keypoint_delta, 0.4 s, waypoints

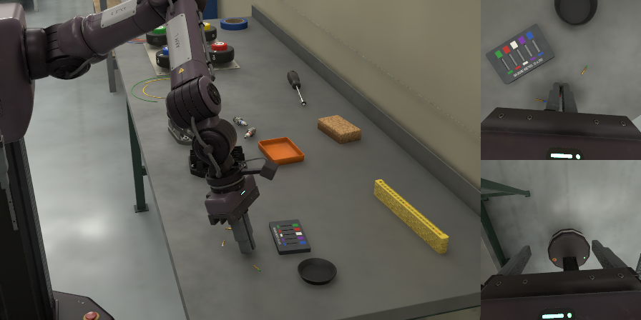R -442 475 855, 0 100 0, -97 0 -25, 110. L 5 659 945, 26 96 -13, -44 0 -90, 5. Camera 673, -1 45 89, 100 1 0

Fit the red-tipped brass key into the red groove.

R500500500 L500501501503500504499500496
